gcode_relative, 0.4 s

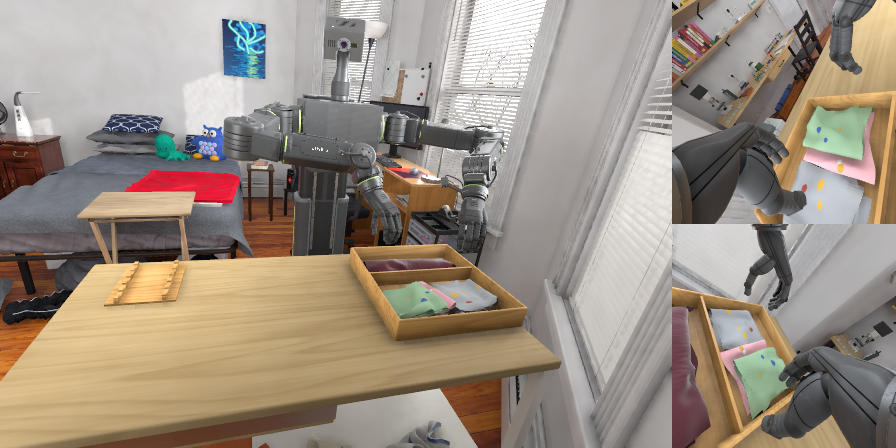R 497 27 165, 0 0 -100, 86 50 0, 45, tips 13 10 105, 18 68 105, 4 68 105, -11 68 102, -23 70 91. L 560 214 165, 1 1 -100, -86 52 0, 44, tips 13 -11 104, 18 -68 105, 4 -68 105, -11 -69 102, -23 -70 92. Base. Camera 1226 -319 499, -89 26 -37, 25 96 8

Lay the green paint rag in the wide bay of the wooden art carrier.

T1 G91 G1 X-4.7 Y-17.7 Z0.6 A0.2 B0.1 C-10.6 S44.7
T2 G91 G1 X-23.0 Y11.7 Z1.2 A-0.4 B0.5 C11.2 S44.4
